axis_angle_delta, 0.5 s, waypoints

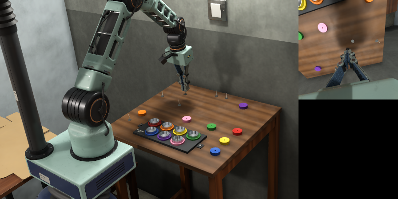R 607 76 92, 15 1 -99, -1 100 1, 1. Base. Camera -661 -924 882, 64 61 -46, 65 -76 -11

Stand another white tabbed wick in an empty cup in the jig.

position: -19.1 -6.4 -0.1; rotation: -0.19 0.98 -0.06 0.7; gripper: 0.0
